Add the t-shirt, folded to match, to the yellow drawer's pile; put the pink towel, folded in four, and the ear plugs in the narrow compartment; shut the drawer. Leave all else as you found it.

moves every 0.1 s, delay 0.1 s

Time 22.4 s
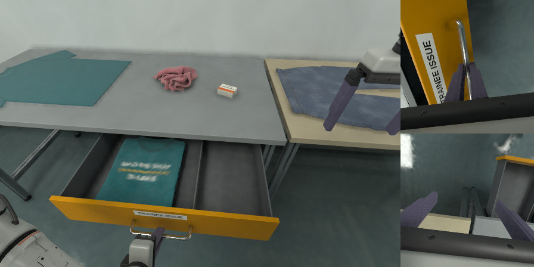C543 R595580331500600500400500510128e621526262 L472662303507566574494575434012e405584279 E506543

L498501485
L498501486
L499501490
L499501493
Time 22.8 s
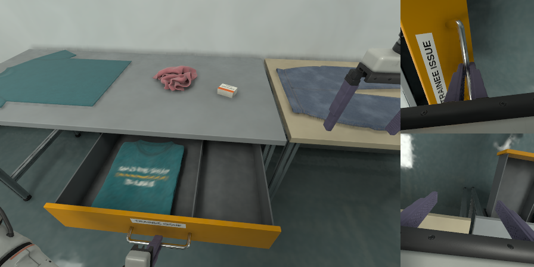C543 R595580331500600500400500510128e621526262 L471662297507566574494575434012e404586276 E506543

hold
L500501498
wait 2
L500501500
L500501501 B499500500
L500501504 B496500500
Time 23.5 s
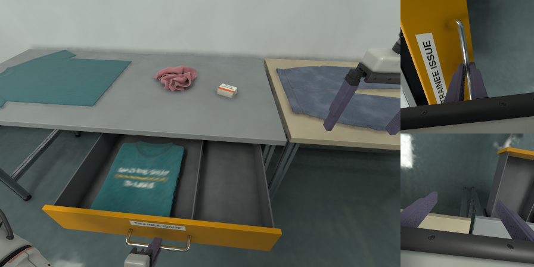C543 R595580331500600500400500510128e621526262 L471662297507567574494575434012e404587276 E506543

L500501506 B494500500
L501501508 B492500500
L501501510500500501500 B490500500
L501501512 B488500500
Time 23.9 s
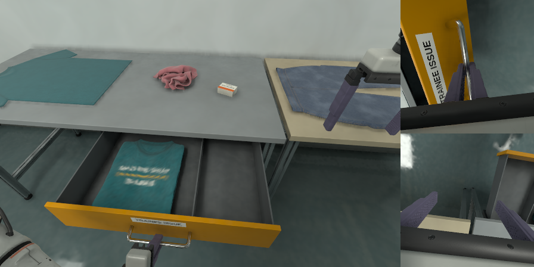C543 R595580331500600500400500510128e621526262 L472662300507567574494574434012e404585277 E506543

L501501513 B487500500
L501501514 B486500500
L501501514 B486500500
L501501515 B485500500
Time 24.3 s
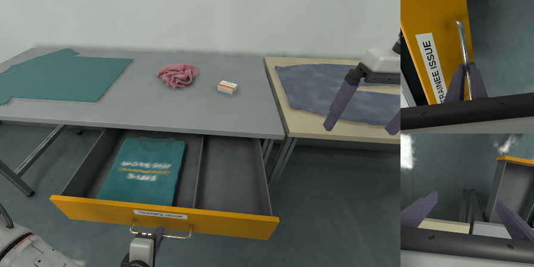C543 R595580331500600500400500510128e621526262 L472662306507567574494574434012e404583278 E506543

L501501515e503494507 B484500500
L501501515 B484500500
L501501515 B485500500
L501501514 B485500500
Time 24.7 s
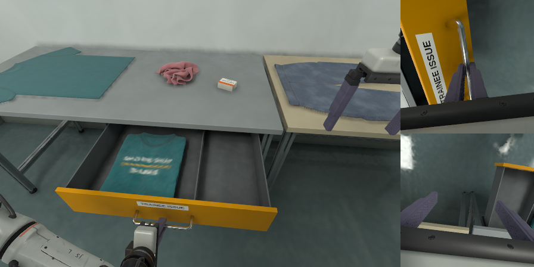C543 R595580331500600500400500510128e621526263 L473662313507567574494574434012e404581281 E506543

L501501514 B486500500
L501501512 B487500500
L501501511 B489500500
L501501509 B490500500
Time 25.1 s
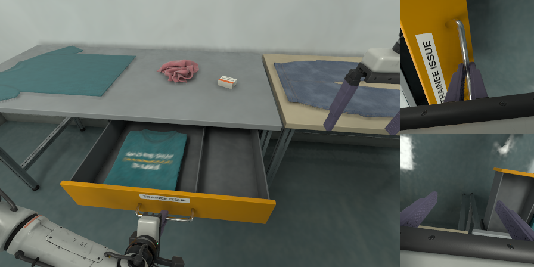C543 R595580331500600500400500510128e621526262 L473662318507567574494574434012e405580282 E506543

L501501507 B492500500
L500501505 B494500500
L500501503 B496500500
L500501502
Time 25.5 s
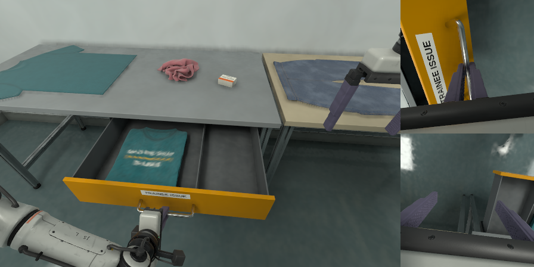C543 R595580331500600500400500510128e621526263 L474662321507567574494574434012e405579282 E506543

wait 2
L500500500500500500500
hold
L500500498
L500500496
